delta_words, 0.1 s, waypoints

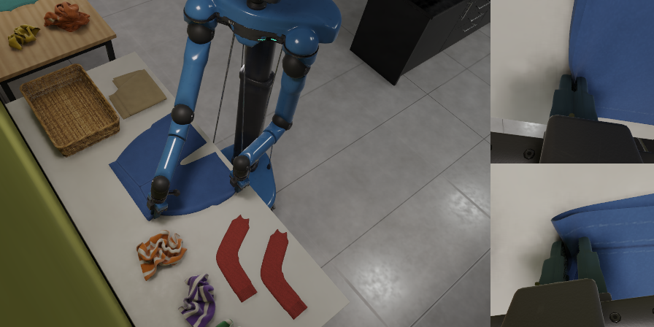R -279 1736 857, -18 97 -14, -61 0 79, 15. L 104 1739 1008, 0 100 0, -61 0 79, 4. Base. Camera 2554, 7 83 55, 100 -8 0

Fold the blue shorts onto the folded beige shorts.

R left 2 down 2 away 3 tipaway 0 close 9 L left 1 down 3 away 1 tipaway 0 close 1 B501499500
